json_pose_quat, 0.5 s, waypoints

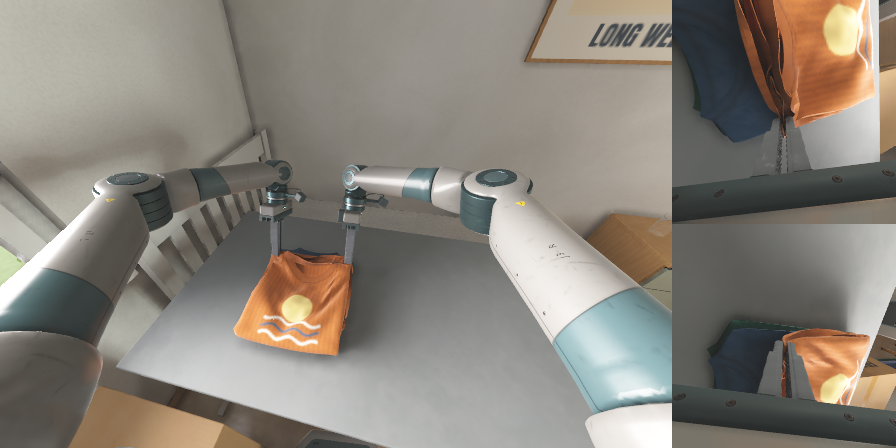R 620 14 114, -40 5 -92, -91 7 40, 6. L 633 254 112, -40 4 -91, -90 16 40, 7. Base. Camera 142 9 668, 76 7 -65, 9 -100 0
{"right": {"position": [0.620, 0.014, 0.114], "rotation": [0.134, 0.665, -0.718, -0.156], "gripper": 0.006}, "left": {"position": [0.633, 0.254, 0.112], "rotation": [0.143, 0.632, -0.747, -0.149], "gripper": 0.007}, "base": [0.000, 0.000, 0.000]}

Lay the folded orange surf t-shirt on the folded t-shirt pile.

{"right": {"position": [0.633, 0.011, 0.103], "rotation": [0.136, 0.664, -0.717, -0.161], "gripper": 0.007}, "left": {"position": [0.646, 0.254, 0.103], "rotation": [0.146, 0.631, -0.746, -0.154], "gripper": 0.008}}
